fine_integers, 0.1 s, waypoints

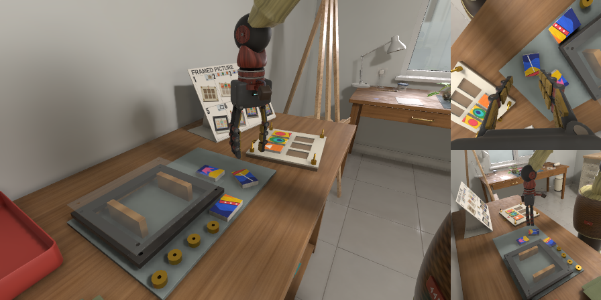R 579 -235 943, 0 -1 -100, 84 55 -1, 62. Base. Camera 490 336 1218, 24 -86 -44, -97 -26 -1
57935,-23524,94342,14904,27642,-143,6223,0,0,0

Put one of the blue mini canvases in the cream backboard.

58577,-21015,91560,14622,27857,7,6221,-20,20,0
